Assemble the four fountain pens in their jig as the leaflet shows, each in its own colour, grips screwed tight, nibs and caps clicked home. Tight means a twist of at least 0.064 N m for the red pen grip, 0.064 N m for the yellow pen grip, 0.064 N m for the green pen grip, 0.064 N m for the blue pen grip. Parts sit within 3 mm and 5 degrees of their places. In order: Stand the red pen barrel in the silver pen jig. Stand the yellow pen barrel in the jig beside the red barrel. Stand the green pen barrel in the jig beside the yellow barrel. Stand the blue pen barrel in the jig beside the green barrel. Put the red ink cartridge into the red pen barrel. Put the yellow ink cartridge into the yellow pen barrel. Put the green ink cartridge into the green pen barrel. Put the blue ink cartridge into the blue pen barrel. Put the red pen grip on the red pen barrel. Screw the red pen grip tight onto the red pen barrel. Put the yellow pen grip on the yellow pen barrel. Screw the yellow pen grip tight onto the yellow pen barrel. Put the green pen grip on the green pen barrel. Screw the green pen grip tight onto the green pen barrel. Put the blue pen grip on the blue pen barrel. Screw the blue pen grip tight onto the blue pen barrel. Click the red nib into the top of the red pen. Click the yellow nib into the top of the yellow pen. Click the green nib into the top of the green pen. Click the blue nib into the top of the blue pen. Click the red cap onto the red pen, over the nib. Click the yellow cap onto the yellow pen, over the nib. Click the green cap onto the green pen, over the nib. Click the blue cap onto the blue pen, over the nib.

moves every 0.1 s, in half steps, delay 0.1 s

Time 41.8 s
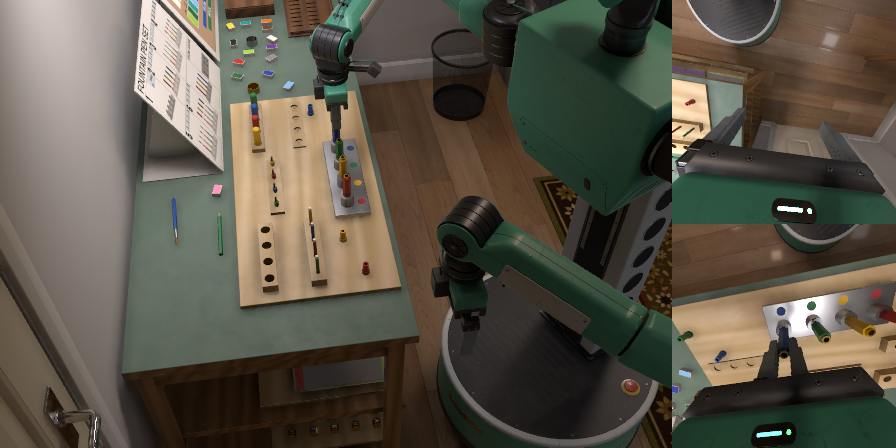C547 R491781589500600500510500400016e540713666 L537749425500600500510500401110e614713374

R502520499
R502510499
hold
hold
R502500499498500501512
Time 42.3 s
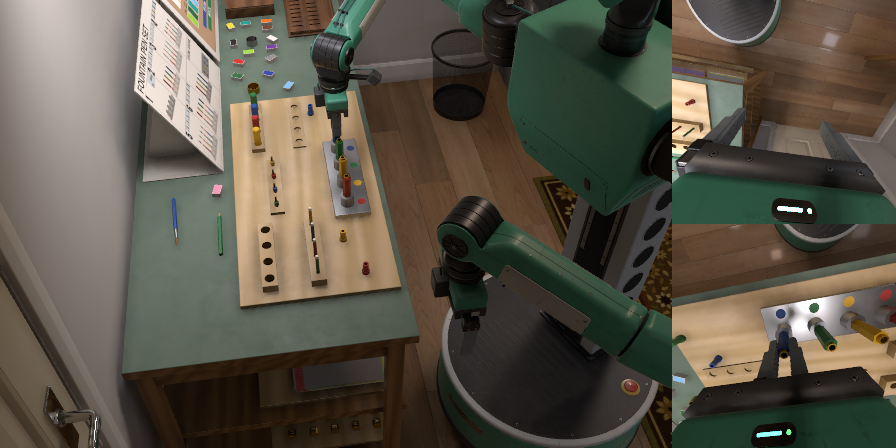C547 R491786589499600500510500400015e539713666 L537749425500600500510500401110e614713374

hold
hold
hold
R504478499
R504446499
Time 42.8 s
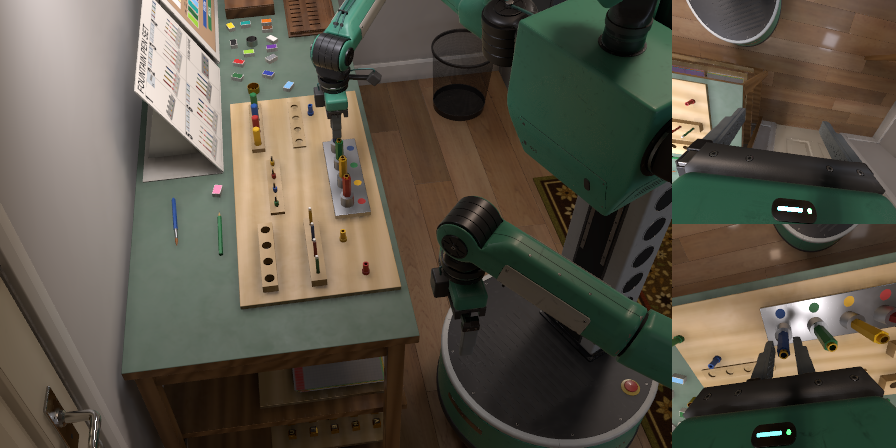C547 R491786589499600499510499400027e539713666 L537749425500600500510500401110e614713374

R501420498
R500410494
R498424471502500499489
R491452434
R488480406
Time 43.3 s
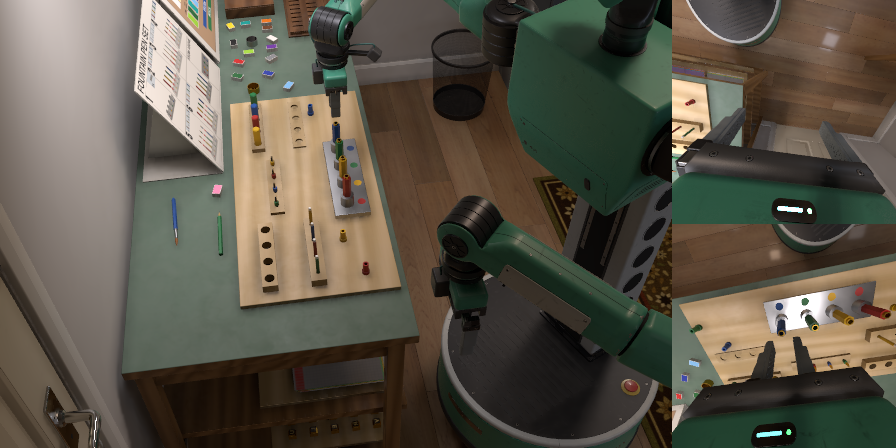C547 R491768586499600499509499400019e539713666 L538749425500600500510500401110e614713374

R487494396
R489498397
R487496398
R487496398e412500417
R487498398e419496413
